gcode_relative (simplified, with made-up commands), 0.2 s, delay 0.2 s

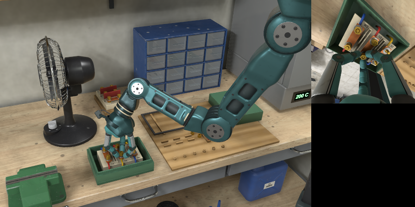R 490 153 76, 0 -1 -100, -47 -88 1, 16, tips 0 -16 153, 14 8 154, -15 9 153. Base. Camera -112 836 833, 48 -70 -53, -82 -57 2

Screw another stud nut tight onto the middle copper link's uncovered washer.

G91 G1 X0.0 Y0.0 Z0.0 A0.4 B-0.1 C18.2 S0.0
M100 (thumb) 0.0 -1.1 -0.1
M100 (index) -1.2 -0.6 0.0
